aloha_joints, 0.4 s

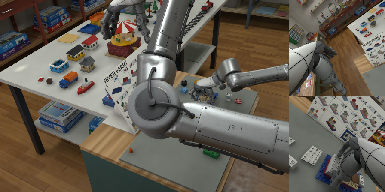R joints 3 53 -25 106 26 -52 41, 562 -436 66, 2 2 -100, 100 -4 2, 30, tips 15 18 120, 17 81 123, 7 48 68, -11 47 60. L joints 88 25 -39 95 52 -116 67, 676 -6 598, 0 0 -100, -100 0 0, 104, tips 9 10 133, 25 -112 135, 6 -113 135, -11 -113 131. Torso joints 913. Base. Camera 292 662 957, 37 -71 -60, -90 -42 -6
[1.540, 0.431, -0.674, 1.652, 0.905, -2.017, 1.164, 1.00, 0.009, 0.010, 0.133, 0.025, -0.112, 0.135, 0.006, -0.113, 0.135, -0.011, -0.113, 0.131, 0.054, 0.923, -0.433, 1.855, 0.447, -0.906, 0.707, 0.29, 0.015, 0.018, 0.120, 0.017, 0.081, 0.123, 0.007, 0.048, 0.068, -0.011, 0.047, 0.060, 0.913, 0.000, 0.000, 0.000]

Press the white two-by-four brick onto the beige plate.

[1.538, 0.433, -0.672, 1.657, 0.906, -2.019, 1.165, 1.00, 0.009, 0.010, 0.133, 0.025, -0.112, 0.135, 0.006, -0.113, 0.135, -0.011, -0.113, 0.131, 0.058, 0.925, -0.434, 1.860, 0.450, -0.915, 0.708, 0.33, 0.015, 0.016, 0.122, 0.016, 0.085, 0.127, 0.007, 0.048, 0.068, -0.011, 0.046, 0.061, 0.914, 0.000, 0.000, 0.000]
